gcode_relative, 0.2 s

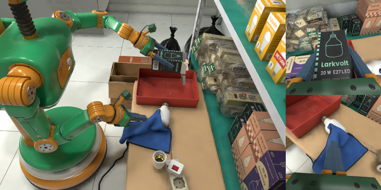R 401 -41 401, 63 44 -64, 58 -82 1, 0. L 507 197 508, 85 -7 -52, -8 -100 0, 67. Camera 414 -569 1076, -2 70 -72, 100 5 2

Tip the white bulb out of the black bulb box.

T1 G91 G1 X1.5 Y-1.4 Z-0.2 A0.0 B0.0 C0.0 S0.3
T2 G91 G1 X1.1 Y-0.3 Z0.5 A0.0 B0.0 C0.0 S65.0
